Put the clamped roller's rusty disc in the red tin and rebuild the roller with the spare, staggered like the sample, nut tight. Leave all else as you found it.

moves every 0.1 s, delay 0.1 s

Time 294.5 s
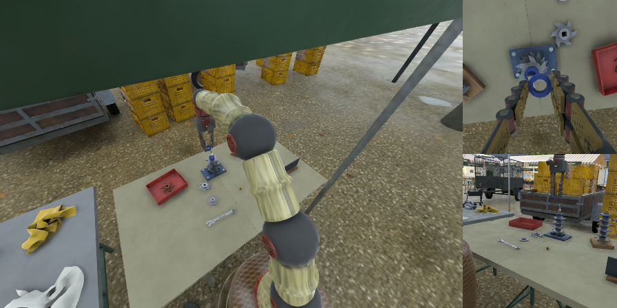C546 R465649407500600501412500453032e511555314

R488531465
R491538473
R494544479
R495545484
R497547488
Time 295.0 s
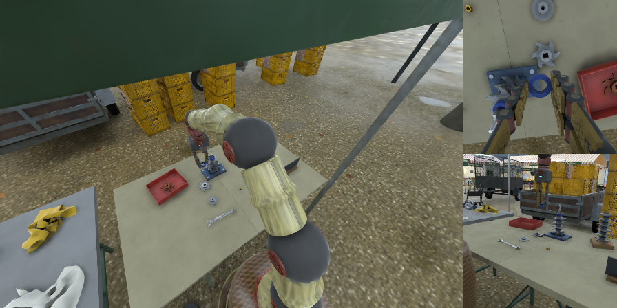C546 R459670392500600500412500453032e508557311

R499547491
R500545494
R500540496
R500533498
R501526498
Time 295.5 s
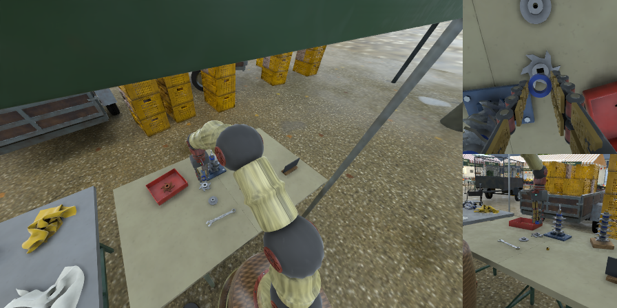C546 R458694388500600500412500453032e503565317

R501518499
R502512499
hold
R501499500
hold
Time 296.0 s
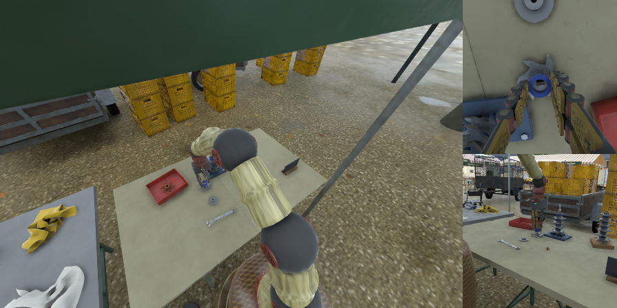C546 R458702388500600500412500453032e502568318

hold
R500502500496500498500
R500506501492500496500
R500508502492500496500
R501506501495500497500
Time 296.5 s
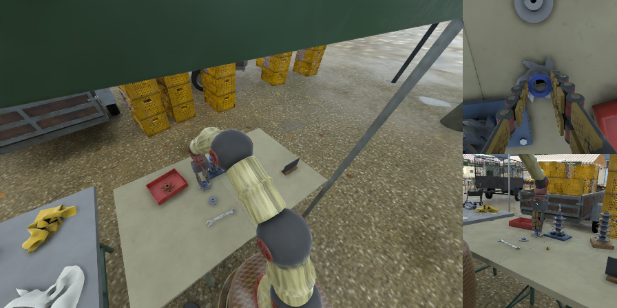C546 R457705389504600491412500453032e499573324

R502502499
R502500498500500500512
hold
hold
hold
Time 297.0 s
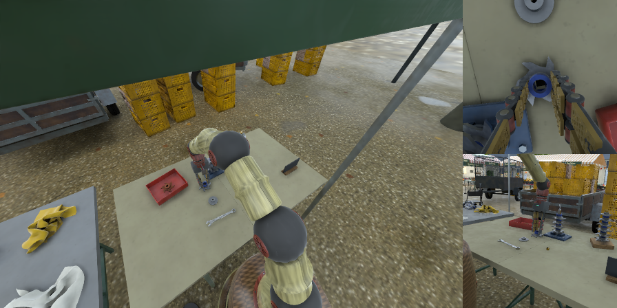C546 R457706389506599490412500453034e498575325

R501499499
hold
hold
hold
R502501498505500503500
R502504498509500505500
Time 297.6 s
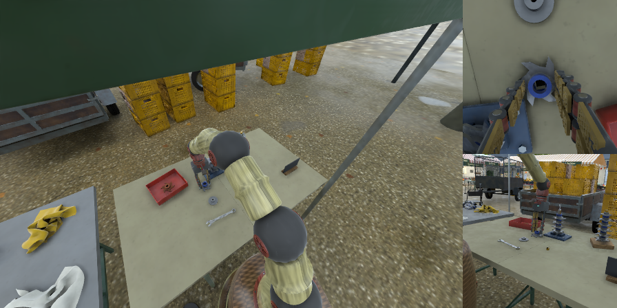C546 R457707389505599491412500453044e499574324

R503503497508500504500
R502502498504500502500
R500501500502500501500
hold
hold
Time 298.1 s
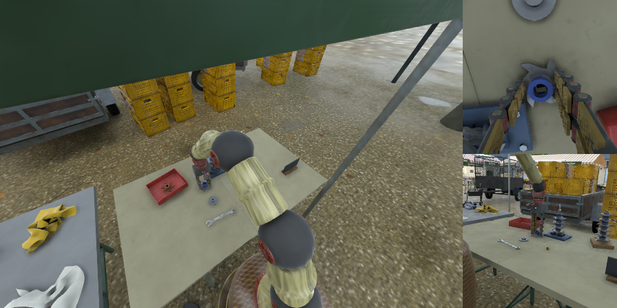C546 R458709389500600500412500453044e500571321

R502497499500500500460
R502498499500500500460
R501498499500500500460
hold
R501498499500500500460
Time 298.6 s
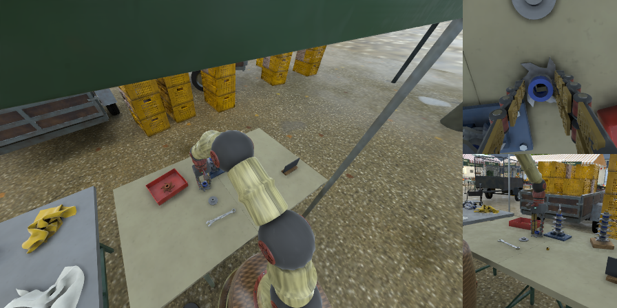C546 R458709389500600500412500453040e500571321

R501498499500500501464
hold
hold
hold
hold
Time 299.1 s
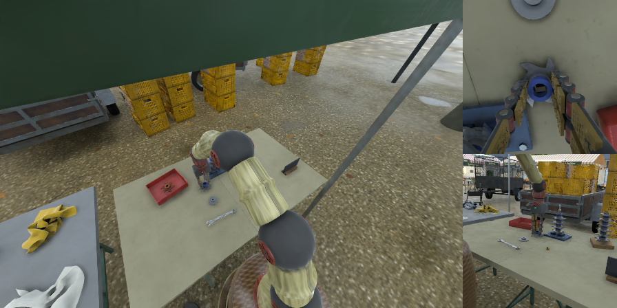C546 R458709389500600500412500453032e501571321

hold
R501498500500500500500
hold
hold
hold
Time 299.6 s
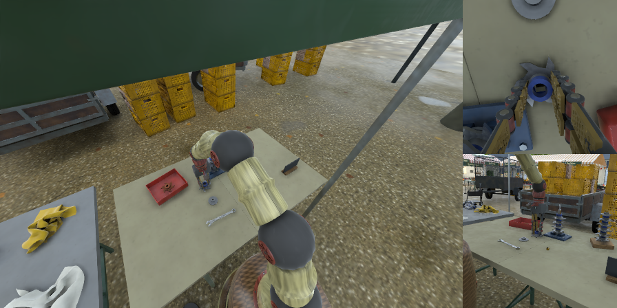C546 R458709389500600500412500453032e500571321

R501487499
R501474499
R501459500
R502450500
R502445502500501500500
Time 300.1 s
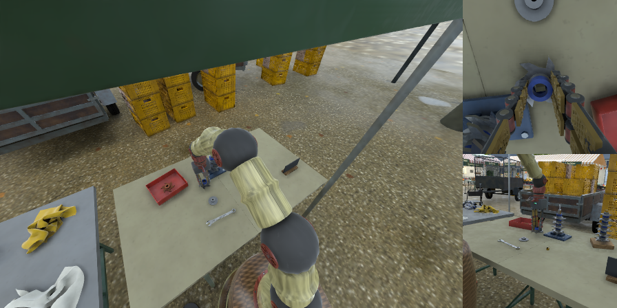C546 R458697389500600501412500453032e504564315

R503445503
R504445506
R505445510499501500500
R506447515
R509450520
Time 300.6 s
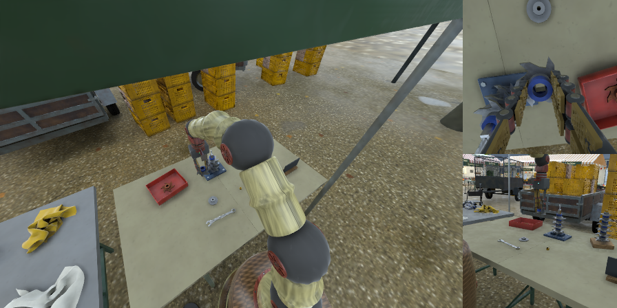C546 R459668393499600500411500454032e509555310

R512456527500501500500
R514463534
R517476539
R517489540501501499500
R514503532
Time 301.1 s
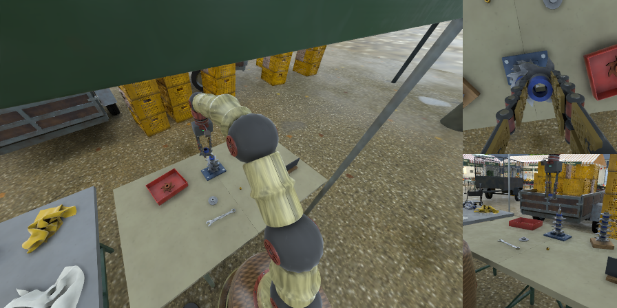C546 R466649410499600500411499455032e511559320

R510512521
R505513510
R503511502
R501505499
hold
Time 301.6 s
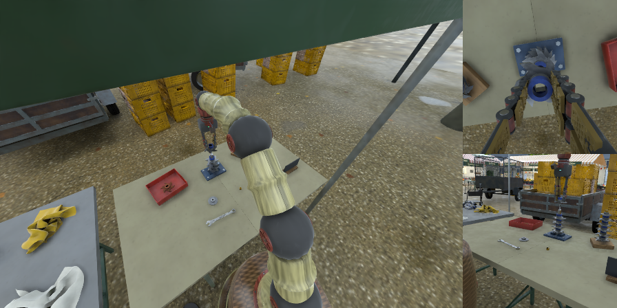C546 R469656418500600500410500456032e511563324

hold
hold
R502503500
R501509500
R501515499
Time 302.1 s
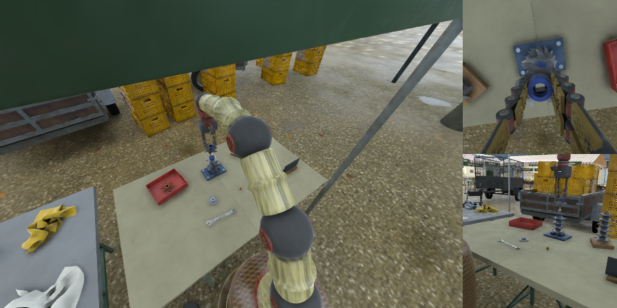C546 R469658419500600500410500456032e511564325

R501517499
R502515499
R502512499500500501500
R501510499
R501510499
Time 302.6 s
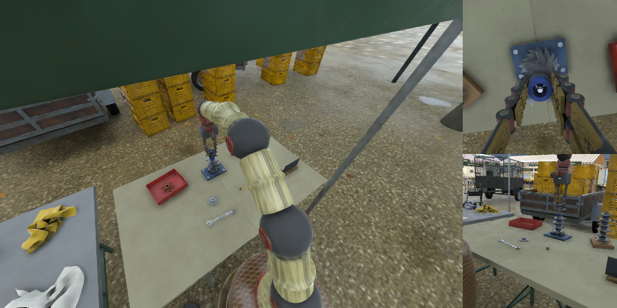C546 R469667418500600500410500456032e510566326

R501510499
R501510499
R501507499
R501504499500500500511
R501501499
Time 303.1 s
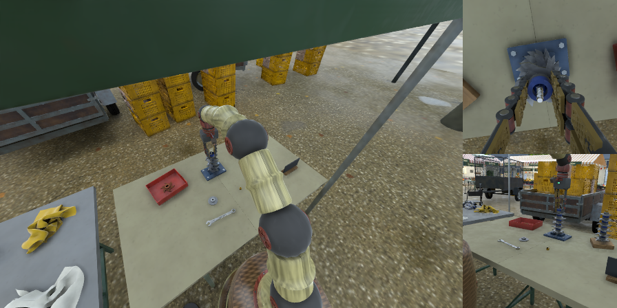C546 R469672418500600500410500456032e509568327

hold
hold
hold
hold
R502498499
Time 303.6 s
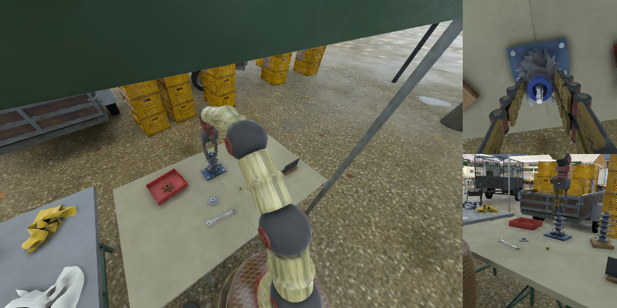C546 R469673418500600500410500456043e509568327

hold
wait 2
R501487499
R501474499
R502459497
R502455492
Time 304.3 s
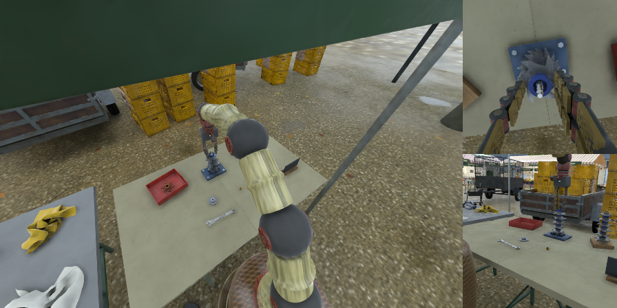C546 R469666418500600500410500456043e511565325

R503462476500501500500
R503476459
R504490449
R504498447
R505508448499501500500
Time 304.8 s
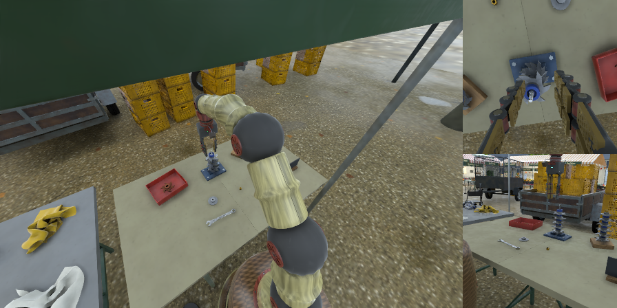C546 R470652400500600501410500457043e515551307

R504514450
R504521452
R503527455
R503534461499501500500
R503540468
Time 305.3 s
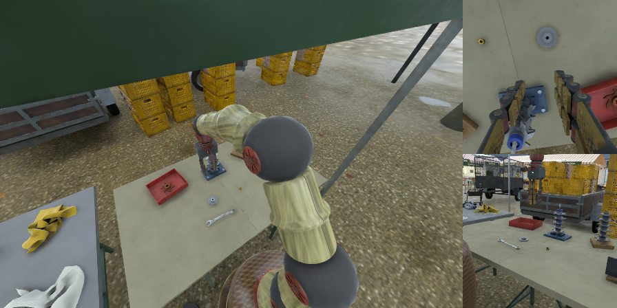C545 R471664375500600501410500457043e518546294

R503545476
R502547482500501500500
R502547487
R502544491
R502537494
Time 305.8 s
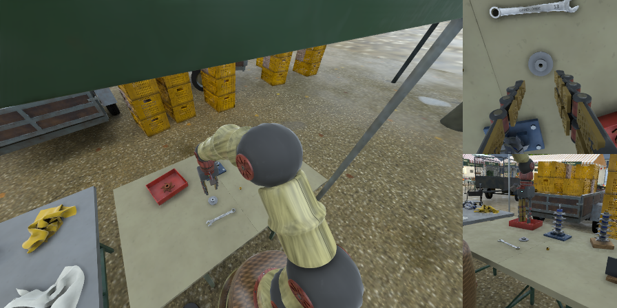C545 R472690364500600500409501459043e513552299

R501529498
R501520499
R501513499
R502505499
hold
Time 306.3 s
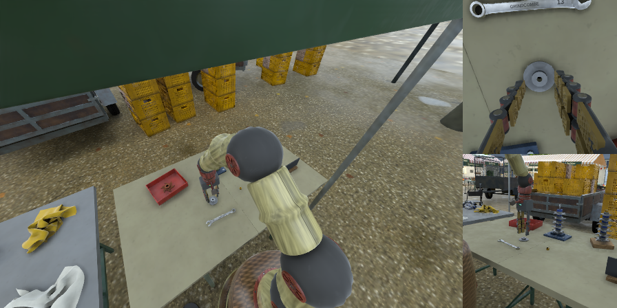C546 R472703363500600500409500459043e510557304

R501498499
hold
R501500499
R501506500
R502512500
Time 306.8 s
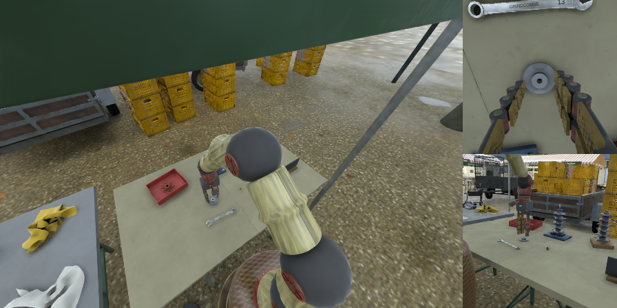C545 R472704363500600500409500459043e510557305

R502513500
R501509500500501501500
R501504499
R501500498500500500500
hold
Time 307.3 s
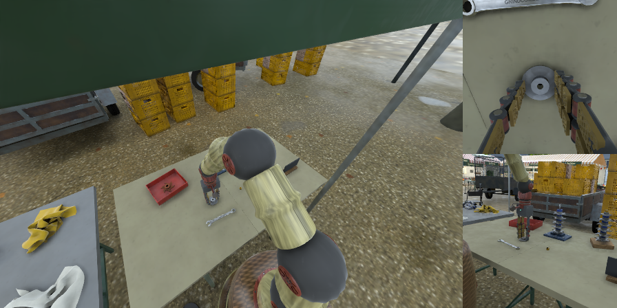C546 R472709363500600500409500460043e509560307

R501498499500500500460
R501498500500500500460
R502498500500500500460
hold
R501499499500500500460
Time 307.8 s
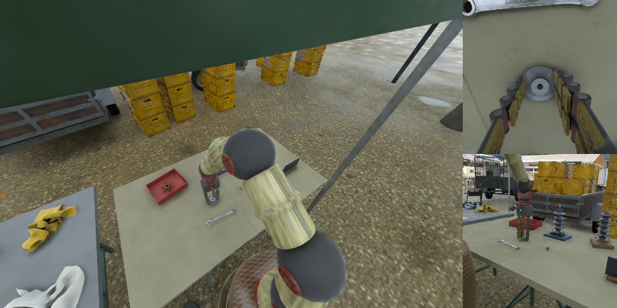C546 R472709363500600500409500459039e509560307

R501499499500500500465
hold
hold
hold
hold
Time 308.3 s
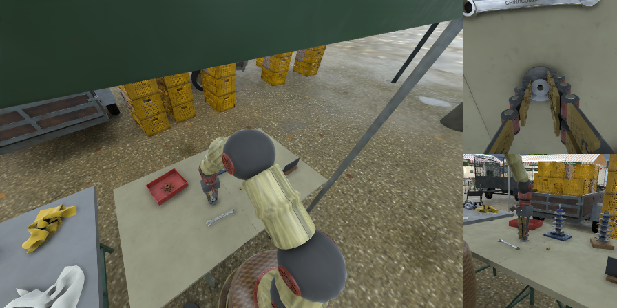C545 R472709363500600500409500459023e509560307

hold
hold
R501487499
R501475499
R501462500
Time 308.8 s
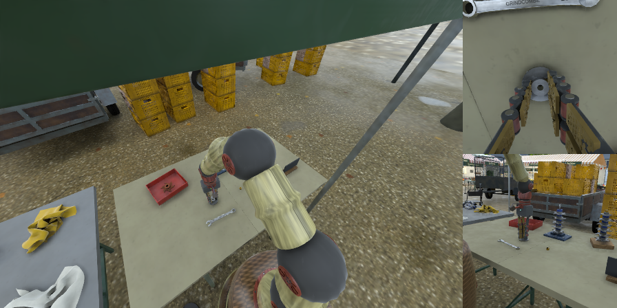C546 R473706363500600500409500459023e510557304

R501454501
R500448504
R500447506500500500500
R500448510
R500450515
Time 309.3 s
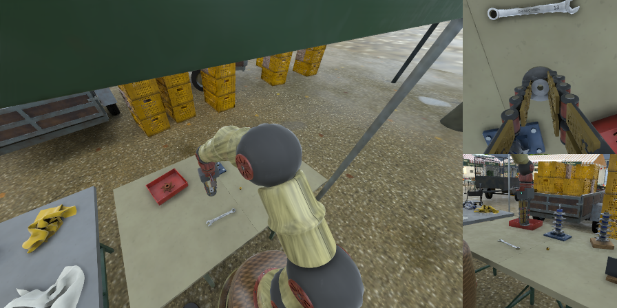C545 R472681366500600501409500459023e517547294

R500452521
R500455526
R499460532
R499465537
R499472542
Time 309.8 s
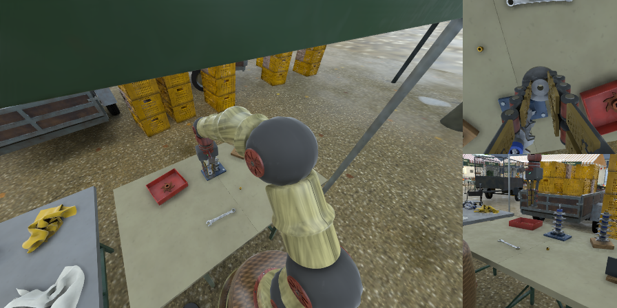C545 R471658380500600500409500459023e518546298

R499478546
R498486548
R498492548
R498497546
R499501542
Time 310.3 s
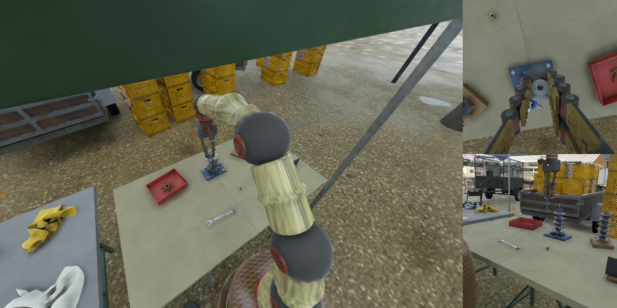C546 R470649405500600499409500459023e513556315

R500507532
R500512522
R501513511
R501510503
R501504499
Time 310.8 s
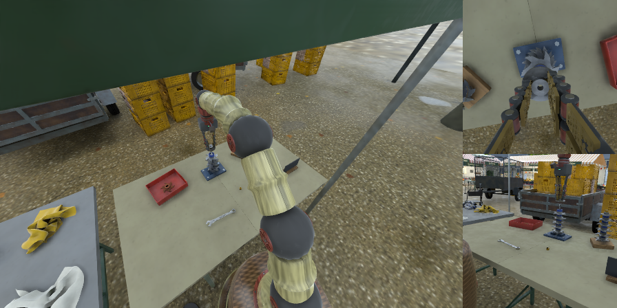C546 R469655418500600500409500459023e511563324

hold
hold
hold
R501502499
R502505499
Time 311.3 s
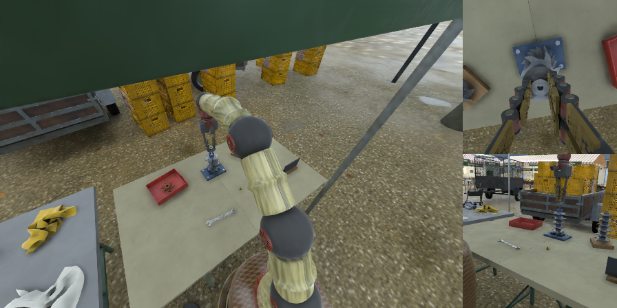C546 R469656418500600500409500459023e511563324

R502506499
R501505499
R501506499
R501507498
R502510499
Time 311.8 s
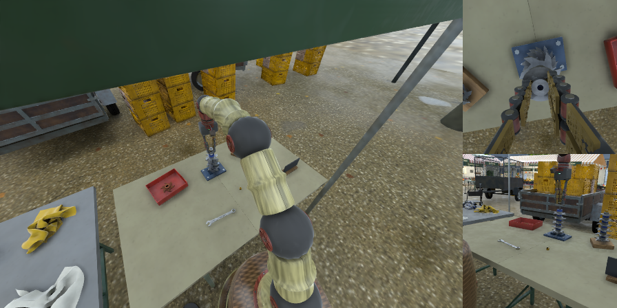C546 R469661418500600500409500459023e511565325

R502511499
R501509499
R501506499500500500512
hold
hold
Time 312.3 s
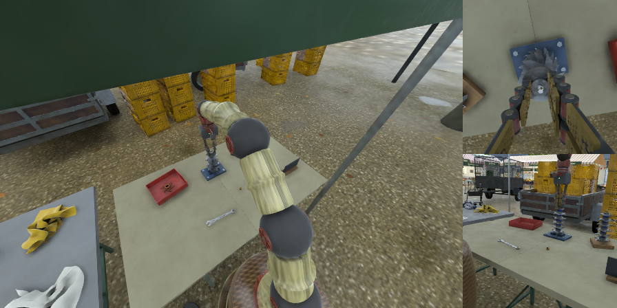C546 R469666418500600500409500459023e510566326

hold
hold
hold
hold
hold
R501487499
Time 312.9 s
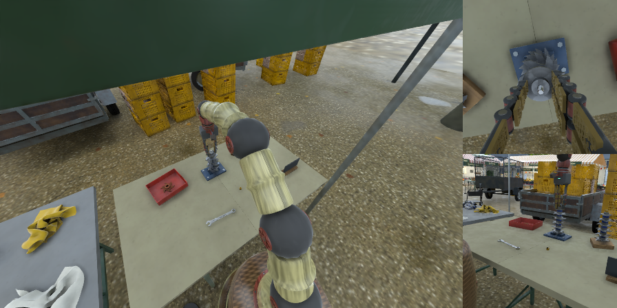C546 R469666418500600500409500459035e510566326

R502475498500498501491
R509467494500492501500
R517468487500487500500
R528477479500483500500
R536489472500482500500
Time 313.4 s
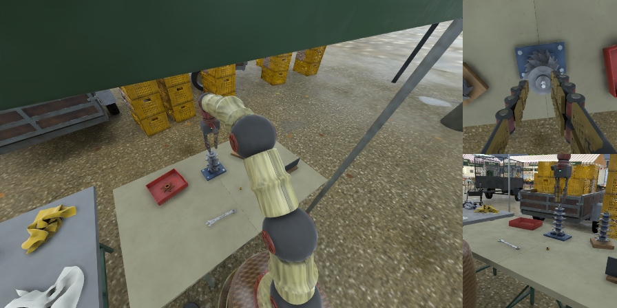C546 R474653414499600500415500447027e516558318

R540498469500482499500
R539503470500482499500
R536508472500482499500
R534512474500482500500
R531516476499482500500
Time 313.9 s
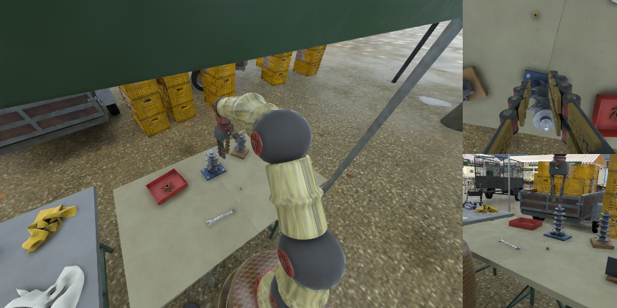C546 R493655399499600501438500421026e525548305

R528519478499482499500
R525523481500482499500
R522526483500482499500
R520529485500482499500
R517532487500482500500
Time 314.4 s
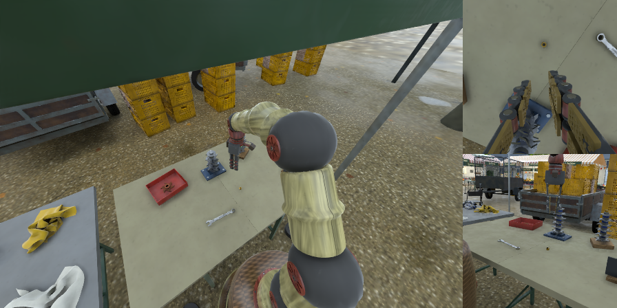C545 R507668389500600500469500405026e530547301

R514536489500482500500
R512539491500482500500
R509542493500483500500
R506542495501484500500
R504537496501486499500
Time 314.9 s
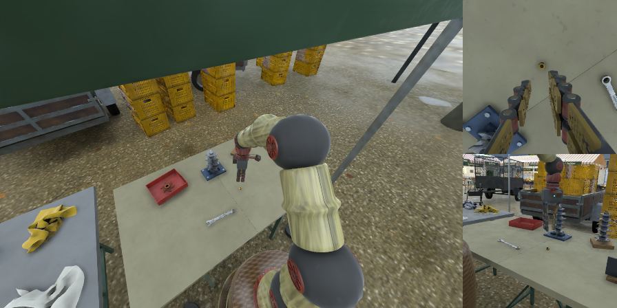C546 R513690384499600499502499400026e530553308

R502529498501489499500
R501521499500494500500
R501514499
R501506499
R501501498501500500500
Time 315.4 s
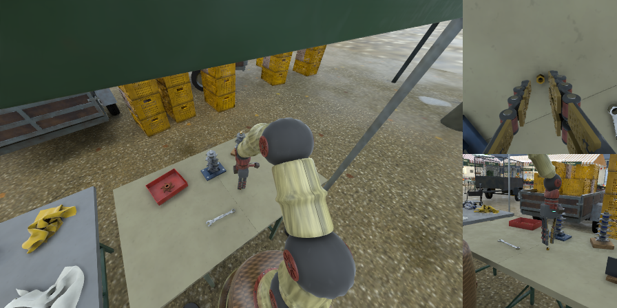C546 R513704383500600499515499401026e529558314

hold
hold
R500506500
R500514500
R501515500
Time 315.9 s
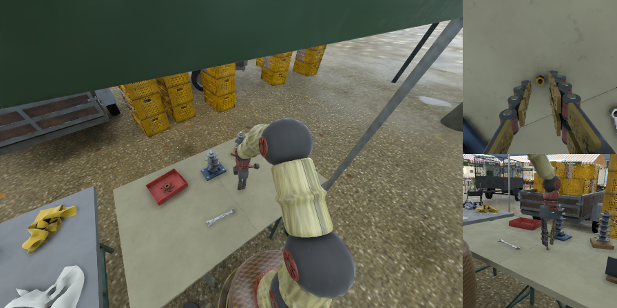C545 R513706384500600500516500401026e528560316

R501510500
R501505499
hold
hold
R501498499500500500474
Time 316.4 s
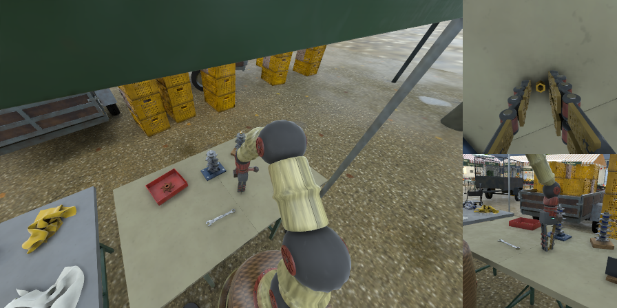C546 R513711383500600500516500401026e528562317

hold
hold
hold
hold
hold
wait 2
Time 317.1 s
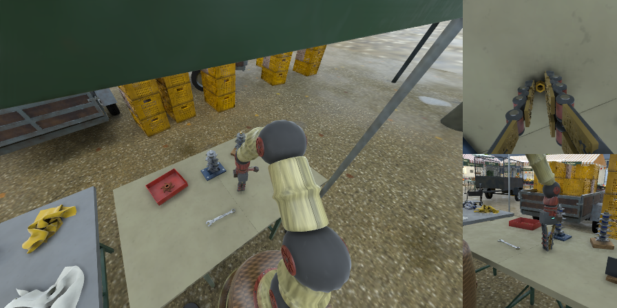C546 R513711383500600500516500401013e528562317

hold
hold
hold
hold
hold
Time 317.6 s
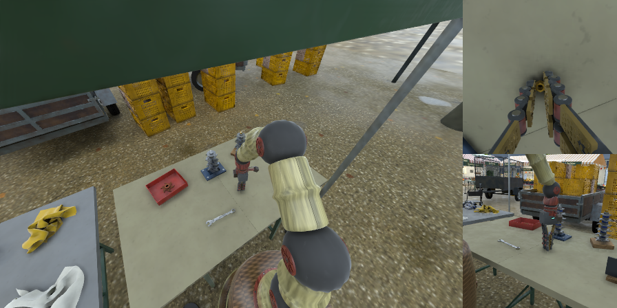C546 R513711383500600500516500401011e528562317

hold
R500487499
R500474499500499500500
R500460500500494500500
R500452500500489500500
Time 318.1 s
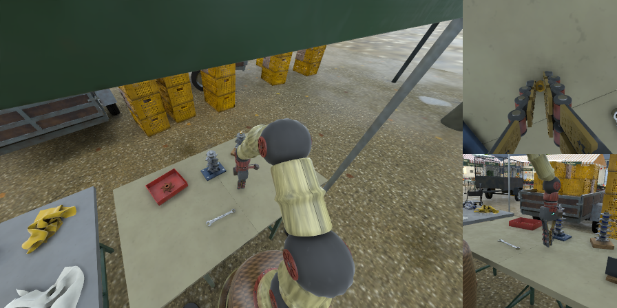C546 R513701383500600501519501402011e529557312

R498449502499485500500
R496450504499483500500
R493453506500482500500
R491456507500482500500
R489460509499482500500
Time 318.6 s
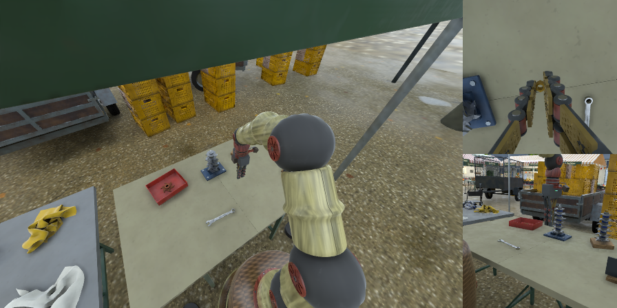C546 R510675386500600501549501413011e530548301

R486463511499482500500
R483467513500482500500
R481469515500482501500
R478473517500482501500
R475477519501482500500
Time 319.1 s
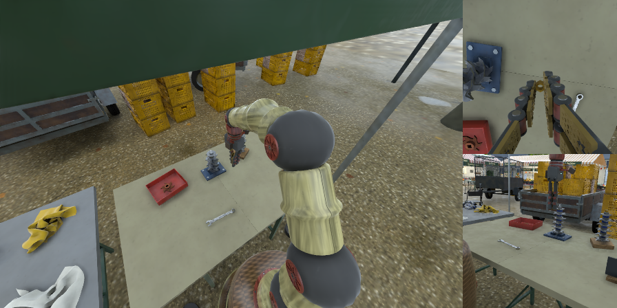C546 R500658394500600500575500434011e527547303

R472481522501482500500
R470484523500482501500
R467488526500483501500
R465492527501483501500
R465496528501483501500
